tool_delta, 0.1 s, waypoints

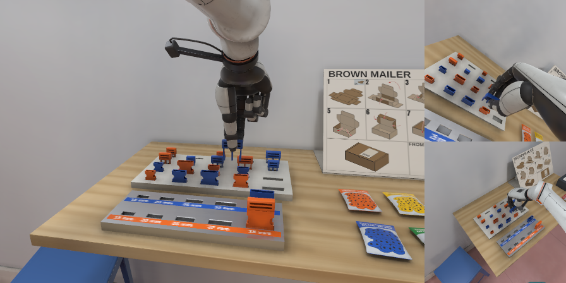R 46 193 637, 1 100 4, 19 -4 98, 8, tips 21 51 176, 34 80 178, 9 81 178, -14 61 80, -31 59 72. Base. Camera 318, 0 30 96, 100 1 0

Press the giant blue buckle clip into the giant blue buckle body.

R453442492500500499492t501513496i499493497m499494497r500500500l501500500 B500501500
